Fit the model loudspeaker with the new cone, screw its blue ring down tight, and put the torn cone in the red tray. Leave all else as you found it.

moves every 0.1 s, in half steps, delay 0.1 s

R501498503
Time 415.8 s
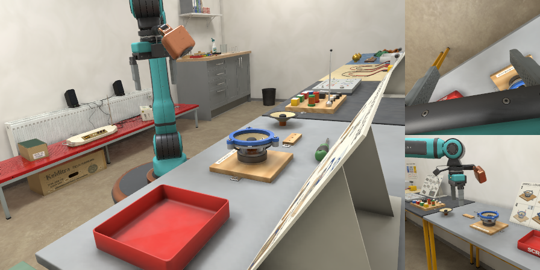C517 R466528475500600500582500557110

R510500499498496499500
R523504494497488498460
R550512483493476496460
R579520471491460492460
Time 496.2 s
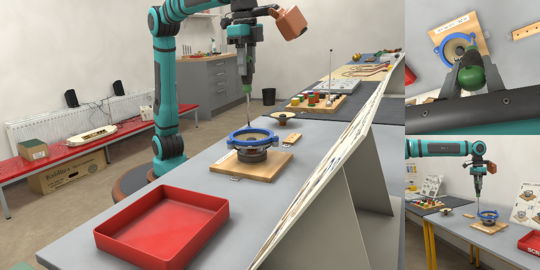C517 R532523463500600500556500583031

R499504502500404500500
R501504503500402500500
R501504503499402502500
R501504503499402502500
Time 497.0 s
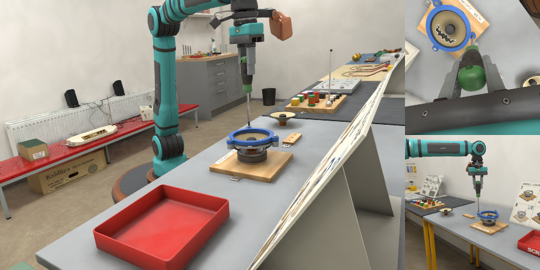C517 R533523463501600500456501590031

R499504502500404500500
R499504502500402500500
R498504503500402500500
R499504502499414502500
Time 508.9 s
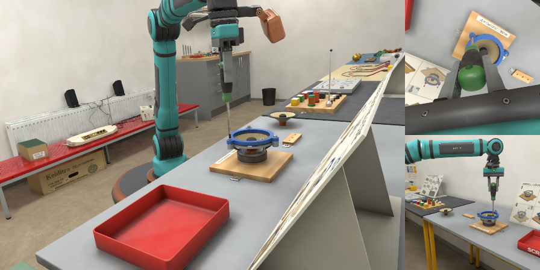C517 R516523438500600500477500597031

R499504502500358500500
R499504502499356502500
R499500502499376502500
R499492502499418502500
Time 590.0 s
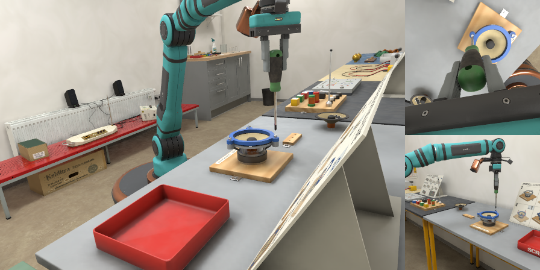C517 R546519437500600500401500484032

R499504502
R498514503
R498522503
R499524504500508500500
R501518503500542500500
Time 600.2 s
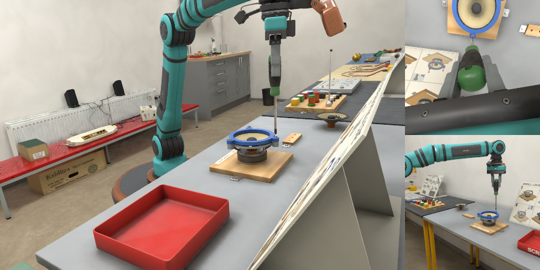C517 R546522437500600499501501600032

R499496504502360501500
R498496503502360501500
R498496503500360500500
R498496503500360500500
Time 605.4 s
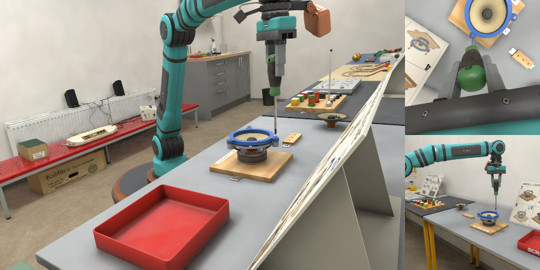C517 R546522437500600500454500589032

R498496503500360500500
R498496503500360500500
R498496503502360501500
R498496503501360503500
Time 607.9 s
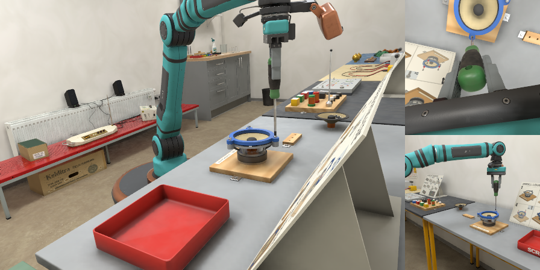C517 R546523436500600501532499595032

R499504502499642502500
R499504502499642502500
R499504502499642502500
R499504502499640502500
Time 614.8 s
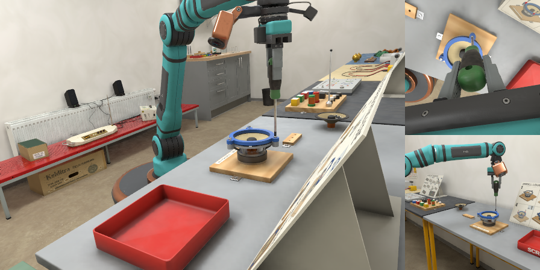C517 R546524436500600500509500400032

R499484502500410500500
R501492503500376500500
R502496501500364500500
R501498503498362499500
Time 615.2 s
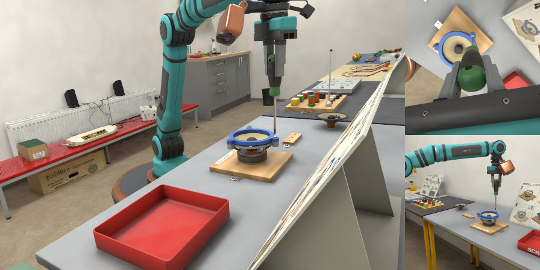C517 R546522436500600501556501417032

R501496503498362499500
R499496502498360499500
R501496503500360500500
R501496503500360500500
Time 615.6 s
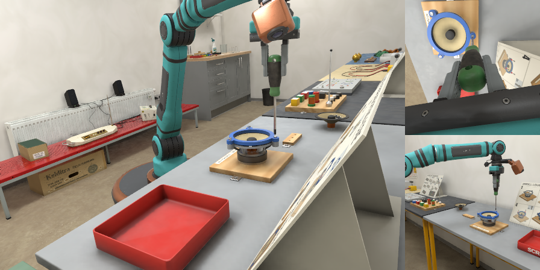C517 R546522436499600500599500483032

R501498503501360498500
R501498503501360498500
R499498502501360498500
R501496503500360500500
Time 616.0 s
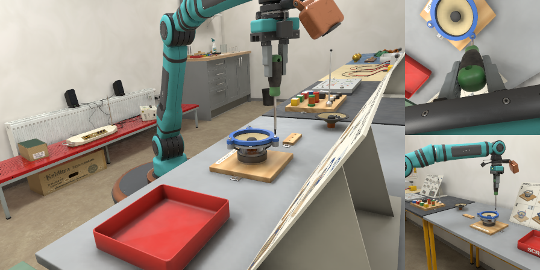C517 R546522436500600500580500560032

R501496503500360500500
R499496504500360500500
R499496504502360501500
R498496503502360501500
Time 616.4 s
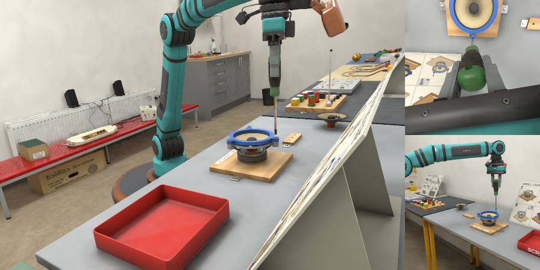C517 R546522437500600499511501599032

R499496502502360501500
R499498502502360501500
R498498503500360500500
R498498503500360500500
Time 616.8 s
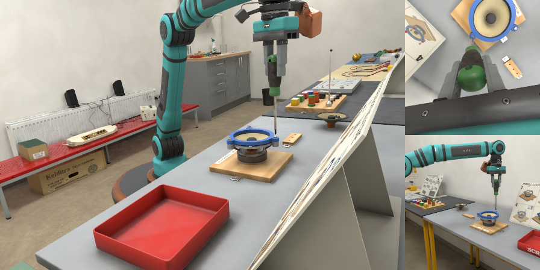C517 R546522437500600500435500576032

R498496503500360500500
R498496503502360501500
R499496502501372503500
R499496502501412503500
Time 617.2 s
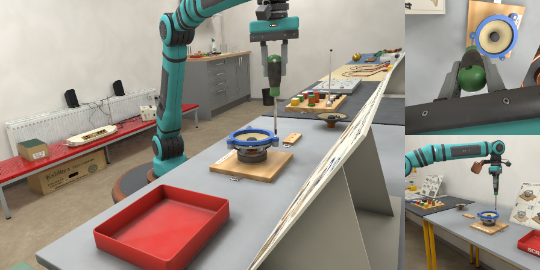C517 R546522437500600500400500505032

hold
hold
hold
hold
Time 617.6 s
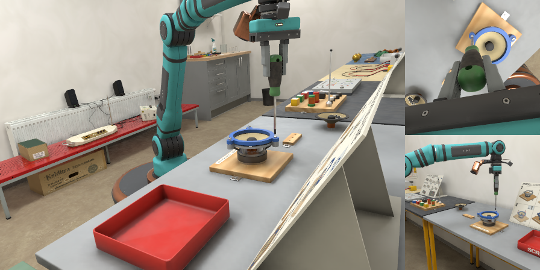C517 R546522437499600500403499477032

R499508502
R499516502500508500500
R499516502498544499500
R501508503498588499500
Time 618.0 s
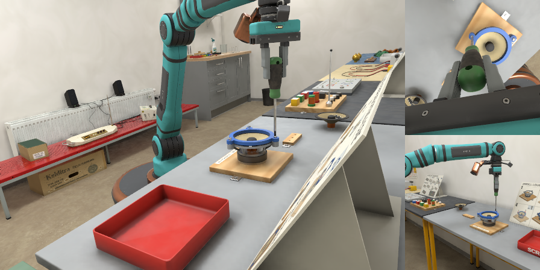C517 R546524437500600500402500479032

R501504503500622500500
R500504500501636498500
R500504500501640498500
R500504500499642497500
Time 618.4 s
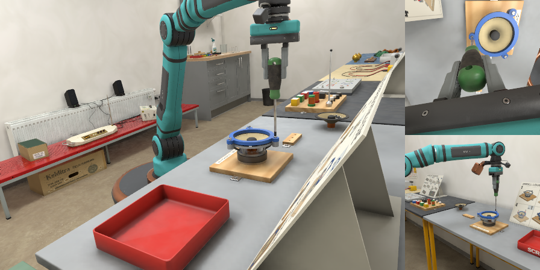C517 R546524437500600500415500553032

R500504500500636500500
R499504502498624499500
R499504502498612499500
R499504502498604499500
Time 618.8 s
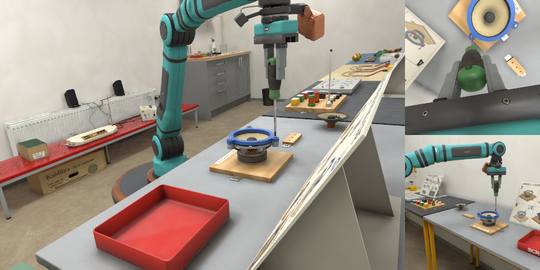C517 R546524437500600500473500596032

R500504500500602500500
R500504500500602500500
R500504500499602502500
R499504502499600502500
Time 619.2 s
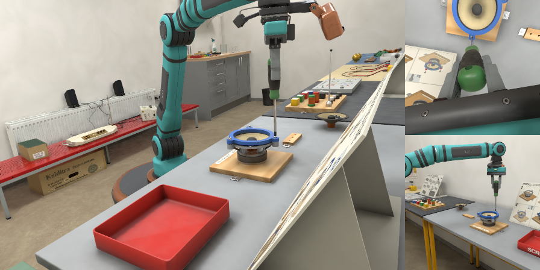C517 R546524437500600501531499595032

R499504502499600502500
R499504502499602502500
R499504502499602502500
R499504502499602502500
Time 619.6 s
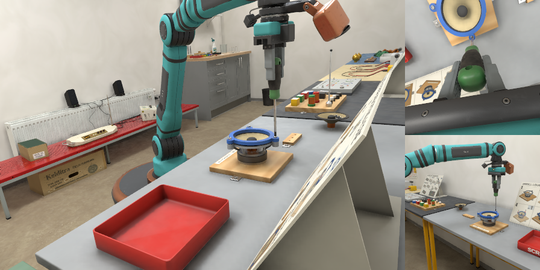C517 R546524436500600500578499562032

R499504502499600502500
R499504502499602502500
R499504502499602502500
R499504502499602502500
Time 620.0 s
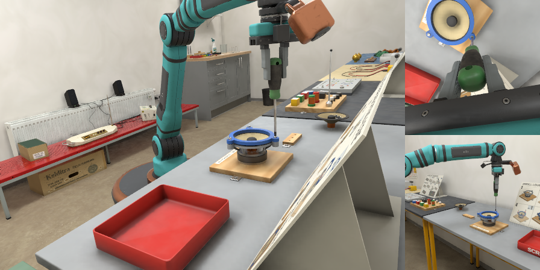C517 R546524436500600500600500509032

R499504502500602500500
R499504502500602500500
R499504502500602500500
R499504502501602503500
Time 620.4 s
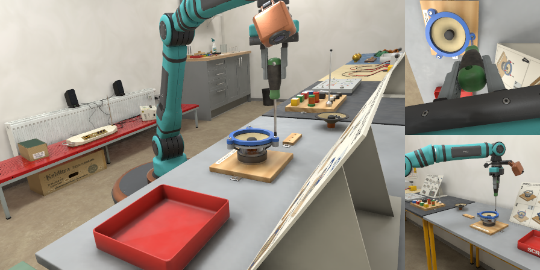C517 R546524436501600500588499453032

R499504502502602501500
R499504502502602501500
R498504503500592500500
R499504504499574502500
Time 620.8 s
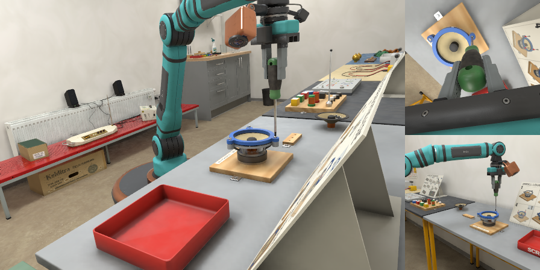C517 R546524436501600500549500413032

R501504503501554503500
R501504503502542501500
R499504502502538501500
R499496502500500500500
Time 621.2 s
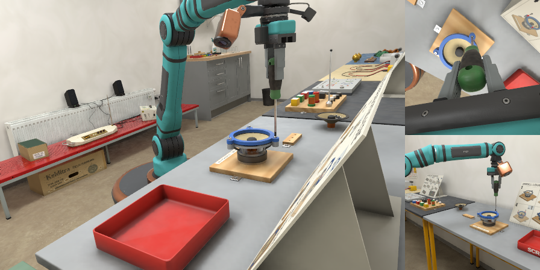C517 R546524436500600500524500403032

hold
R499496502500484500500
hold
hold
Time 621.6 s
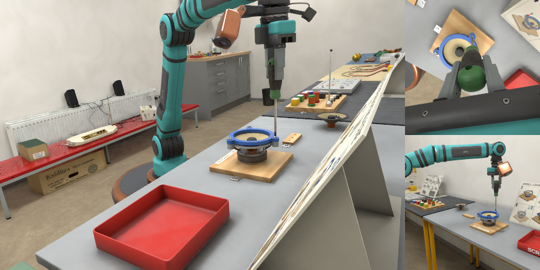C517 R546524436500600500529500404032

R501484503
R501474503
R501474503
R498484503500494500500
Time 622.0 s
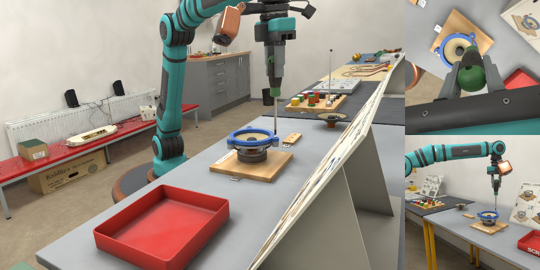C517 R546521436500600500529500404032

R497494508500466500500
R493498514500430500500
R487496527500396500500
R480496537500376500500
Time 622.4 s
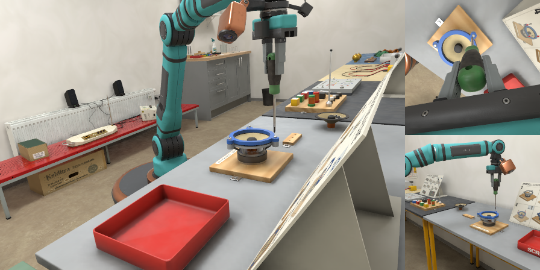C517 R545521438500600500551500414032

R477496545500366500500
R478498548500362500500
R478496548498360499500
R478496548498360499500
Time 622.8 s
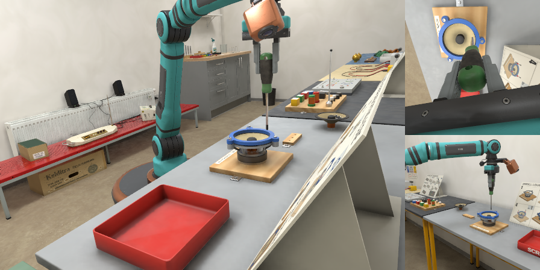C517 R542521445499600500597501474032

R476496547500360500500
R476496547500360500500
R476496547500360500500
R475498548501360498500
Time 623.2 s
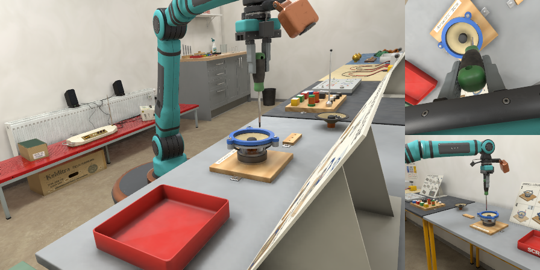C517 R538521453500600499579501561032

R475496548502360501500
R476498547502360501500
R476496547502360501500
R483496537502360501500
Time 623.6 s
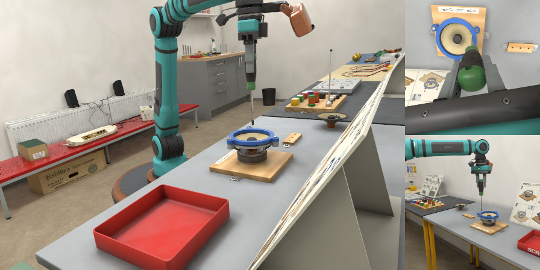C517 R534521461500600499510501599032

R489496524502360501500
R495498511502360501500
R498498503502360501500
R498496503502360501500
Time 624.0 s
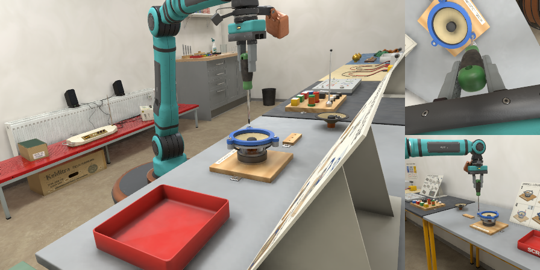C517 R533521463500600499435500576032

R498496503500360500500
R498496503500364500500
R497496501500372500500
R499496502502392501500
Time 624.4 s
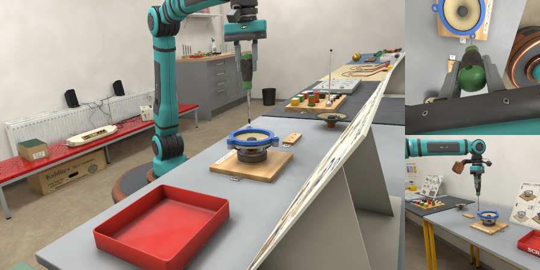C517 R532521464501600500400501506032

R499498502501430503500
hold
hold
hold
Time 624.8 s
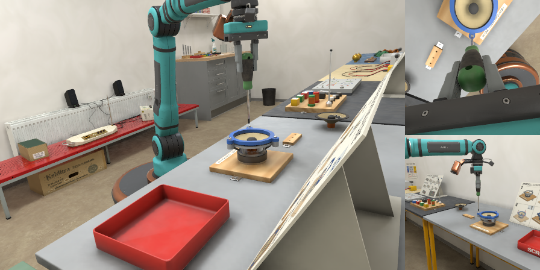C517 R532521464499600500403499476032

hold
R500508500
R500518500500508500500
R497518501499546497500
R499510502499590497500
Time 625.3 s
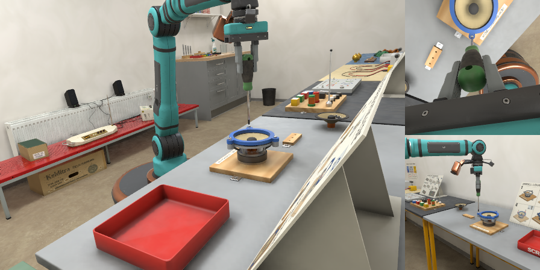C517 R533523463499600500402499478032

R499506502499624497500
R502506501500638500500
R502504501501640498500
R501504503499640497500
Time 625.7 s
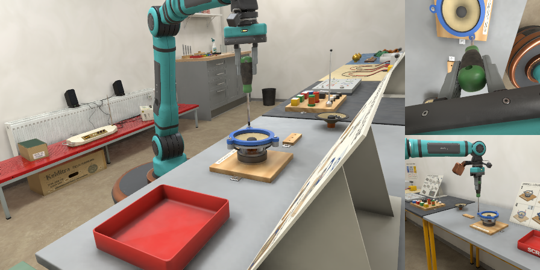C517 R533523463499600500410500544032

R499504502499640497500
R499504502498642499500
R500504500498642499500
R502504501498642499500
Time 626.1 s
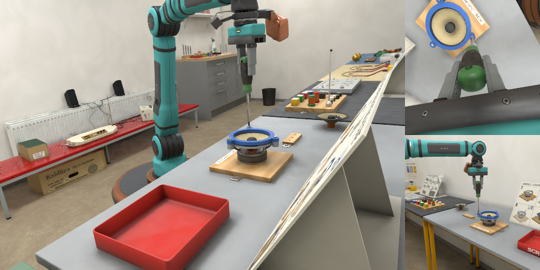C517 R532523463500600500461500592031

R500504500498640499500
R500504500498640499500
R500504500498640499500
R500504500498642499500
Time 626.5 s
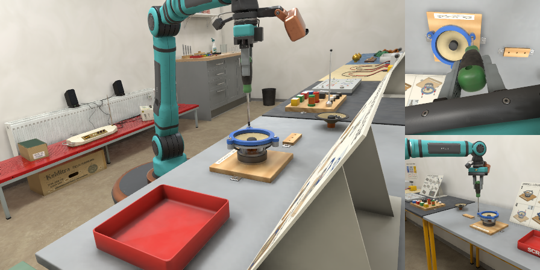C517 R533523463500600501549499587031

R500504500498642499500
R500504500498642499500
R500504500497640501500
R500504500497640501500
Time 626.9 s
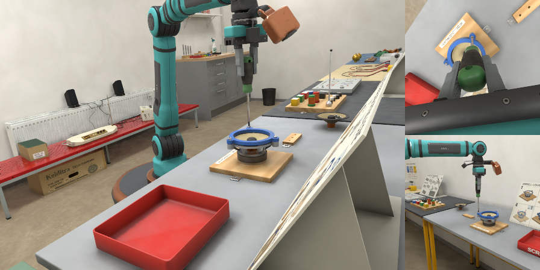C517 R533523463500600501597499524031

R499504502499640502500
R497504501498642499500
R497504501500642500500
R499504502500642500500
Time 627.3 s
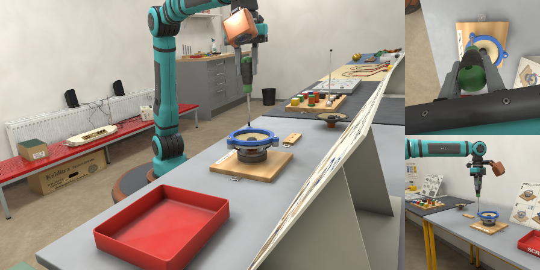C517 R532523463501600500584500446031

R499504502499642502500
R499500502499628502500
R499492502500588500500
R500484500500532500500
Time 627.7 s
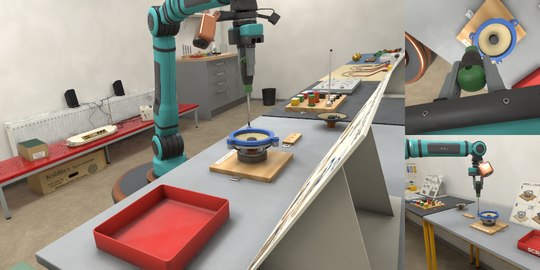C517 R532523463501600500521500402031

R499484502500460500500
R501486503499404502500
R501494503500372500500
R502496501498364499500
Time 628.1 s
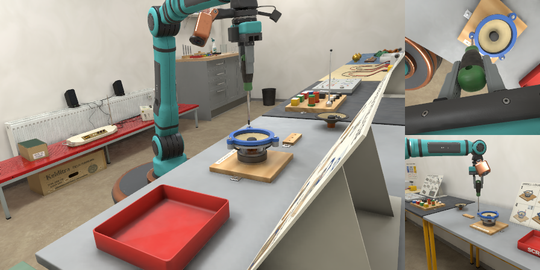C517 R532521463500600500543500410032

R499498502498362499500
R499496502498360499500
R501496503498360499500
R501496503498360499500
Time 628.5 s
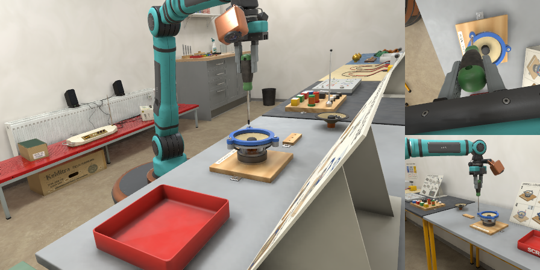C517 R532521463500600500595500468032

R501498503498360499500
R499496504500360500500
R499496504500360500500
R499496504500360500500
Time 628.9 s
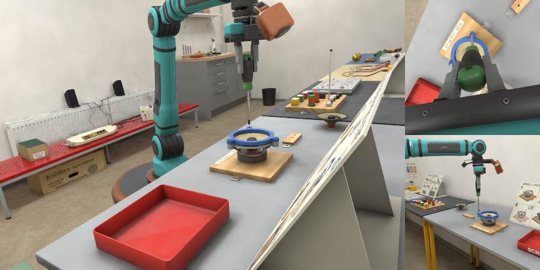C517 R533521463500600500588500547032

R498498503500360500500
R498498503500360500500
R499498502500360500500
R499496502500360500500
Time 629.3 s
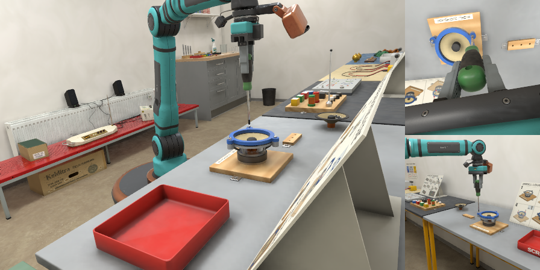C517 R533521463500600499526501597032

R499496502502360501500
R498496503502360501500
R498498503502360501500
R496498502500360500500
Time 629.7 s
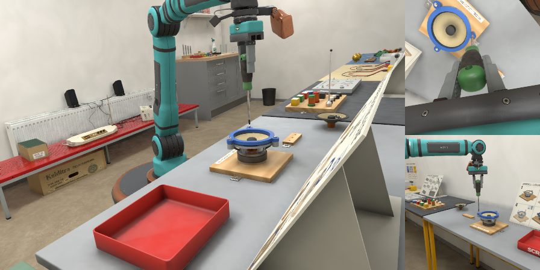C517 R533521463500600500448501585032

R497496501500360500500
R497500501499360502500
R499510502499360502500
R499516502499400502500
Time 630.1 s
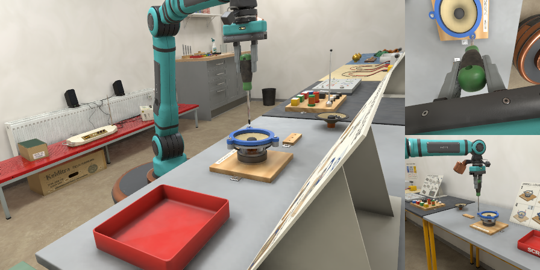C517 R532522463501600500402501520032

R501512503500486500500
R501506503500570500500
R501504503500622500500
R502504501500638500500
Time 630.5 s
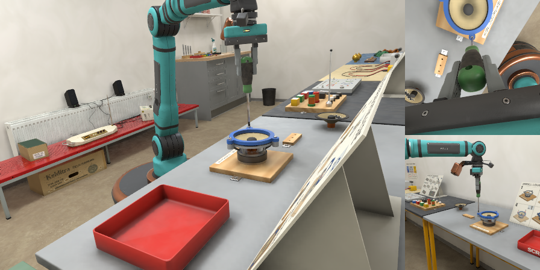C517 R532523464500600500401500514031

R500504500501640498500
R500504500501642498500
R499504502499642497500
R501504503498642499500
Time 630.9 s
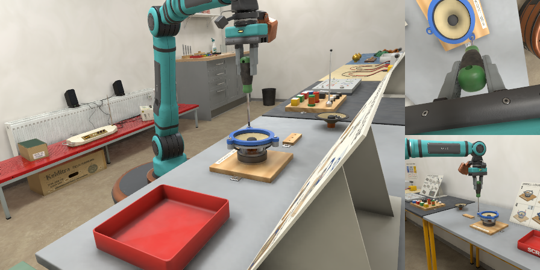C517 R532523463500600500441500581031

R502504501498642499500
R502504501498642499500
R500504500499642497500
R500504500498642499500
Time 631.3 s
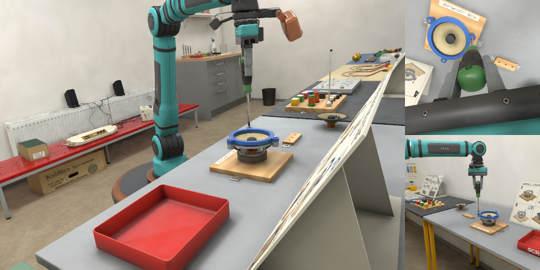C517 R533523463500600500519500598031

R500504500498642499500
R500504500498642499500
R500504500498642499500
R500504500498642499500
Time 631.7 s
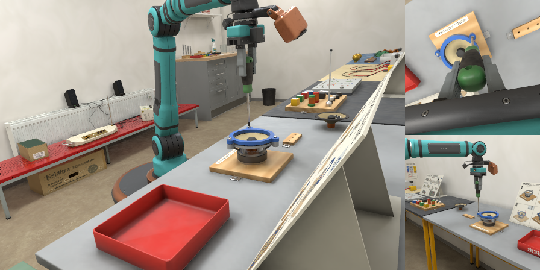C517 R533523463500600500584500554031

R500504500498642499500
R500504500498642499500
R500504500498642499500
R500504500500644500500
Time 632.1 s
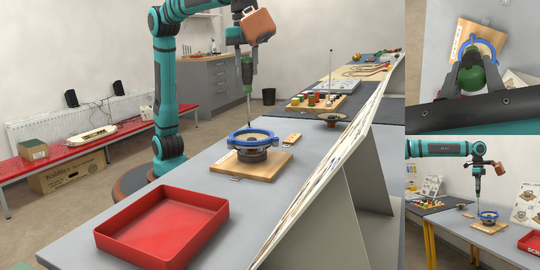C517 R532523463500600500597500476031

R500504500500644500500
R499504502500644500500
R499504502499642502500
R499504502500614500500
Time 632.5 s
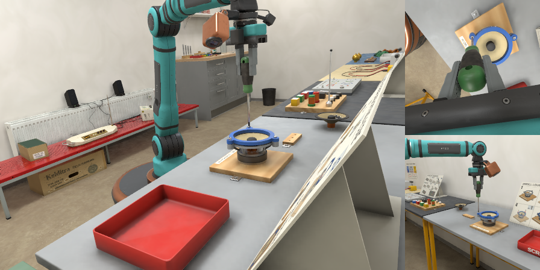C517 R532523463501600500548500412031

R499504502500570500500
hold
R499504502500510500500
hold
